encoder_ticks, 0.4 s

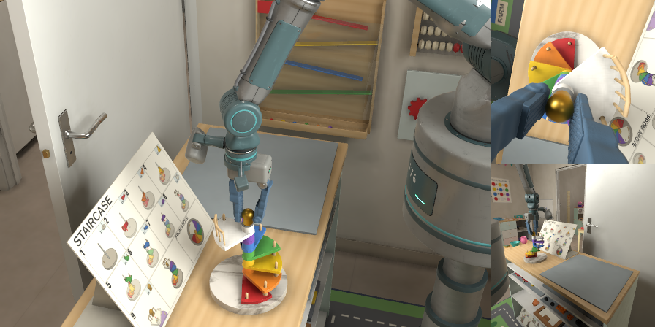R joints -2 49 105 1 26 116, 564 20 211, 0 1 -100, 91 -42 0, 26. Torso joints 391. Base. Camera 711 1055 1044, -12 -82 -56, -99 15 -1
2027,2600,3245,2061,2346,3364,26,391,0,0,2048

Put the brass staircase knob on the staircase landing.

2034,2598,3261,2049,2336,3912,0,391,0,0,2048
